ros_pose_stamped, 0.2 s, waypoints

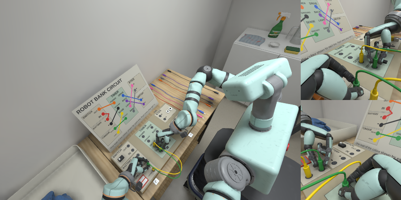R 391 274 897, -28 62 -73, 91 41 0, 2, tips 14 28 105, 13 49 106, 5 38 53. L 391 369 897, -37 -58 -73, -84 55 -1, 3, tips 15 -28 104, 14 -49 106, 6 -38 52. Base. Camera 221 446 1568, 48 -43 -77, -74 -67 -9
right_pose: {position: {x: 0.3910, y: 0.2736, z: 0.8973}, orientation: {x: -0.505, y: -0.781, z: -0.200, w: 0.307}}
right_gripper: {position: 0.0023}
right_thumb: {thumb_x: 0.0140, thumb_y: 0.0283, thumb_z: 0.1045}
right_index: {index_x: 0.0132, index_y: 0.0487, index_z: 0.1058}
right_middle: {middle_x: 0.0052, middle_y: 0.0378, middle_z: 0.0525}
left_pose: {position: {x: 0.3908, y: 0.3689, z: 0.8967}, orientation: {x: 0.441, y: -0.819, z: 0.178, w: 0.321}}
left_gripper: {position: 0.0026}
left_thumb: {thumb_x: 0.0150, thumb_y: -0.0281, thumb_z: 0.1042}
left_index: {index_x: 0.0144, index_y: -0.0486, index_z: 0.1060}
left_middle: {middle_x: 0.0056, middle_y: -0.0380, middle_z: 0.0523}
base: {forward: 0.0000, left: 0.0000, turn_left: 0.000}

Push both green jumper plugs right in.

right_pose: {position: {x: 0.3906, y: 0.2741, z: 0.8949}, orientation: {x: -0.506, y: -0.781, z: -0.199, w: 0.307}}
right_gripper: {position: 0.0036}
right_thumb: {thumb_x: 0.0141, thumb_y: 0.0269, thumb_z: 0.1045}
right_index: {index_x: 0.0133, index_y: 0.0489, index_z: 0.1054}
right_middle: {middle_x: 0.0051, middle_y: 0.0372, middle_z: 0.0531}
left_pose: {position: {x: 0.3909, y: 0.3694, z: 0.8948}, orientation: {x: 0.442, y: -0.819, z: 0.178, w: 0.321}}
left_gripper: {position: 0.0038}
left_thumb: {thumb_x: 0.0149, thumb_y: -0.0267, thumb_z: 0.1036}
left_index: {index_x: 0.0136, index_y: -0.0487, index_z: 0.1056}
left_middle: {middle_x: 0.0055, middle_y: -0.0375, middle_z: 0.0529}
